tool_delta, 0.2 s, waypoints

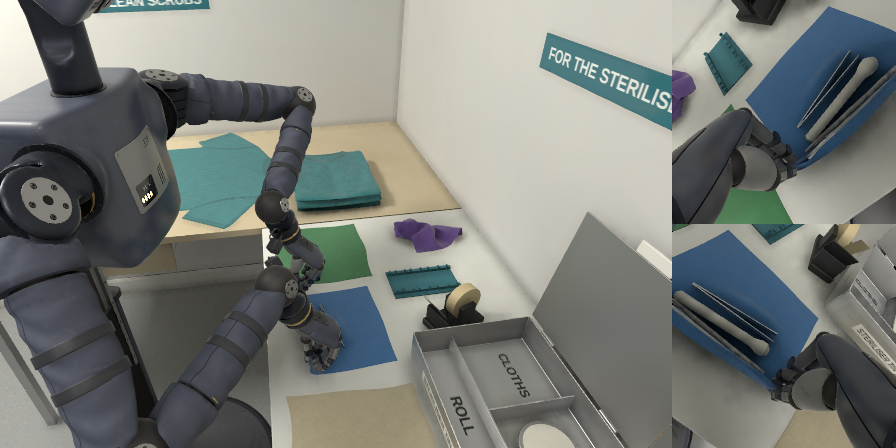R -55 717 594, -21 98 -7, 93 22 30, 0, tips 15 39 126, 21 51 126, 3 48 126, -12 47 122, -28 49 110. L -91 716 800, -25 97 -1, -97 -25 -3, 0, tips 14 -39 125, 21 -51 126, 4 -49 125, -13 -47 122, -27 -49 109. Base. Camera 1611, -1 56 83, 100 1 0

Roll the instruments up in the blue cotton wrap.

R499506493514500500500t501516495i499491497m501496499r500500500l500500500 L498496491482500500500t501487496i499508497m500502499r500500500l499499501 B500500500
